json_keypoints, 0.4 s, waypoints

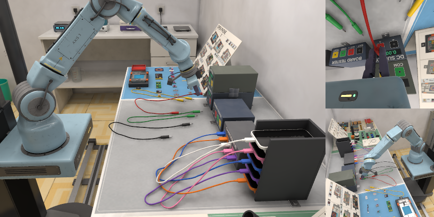R 651 201 79, 42 0 -91, 0 100 0, 9. Base. Camera 461 -761 532, 4 87 -48, 100 -4 0
{"arm": {"points": [600.6, 200.7, 187.4, 651.4, 186.5, 78.6, 651.5, 215.4, 78.7]}, "base": [0.0, 0.0, 0.000]}

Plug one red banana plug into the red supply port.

{"arm": {"points": [603.3, 200.6, 178.7, 654.1, 190.9, 69.9, 654.2, 210.9, 70.0]}, "base": [0.0, 0.1, 0.000]}
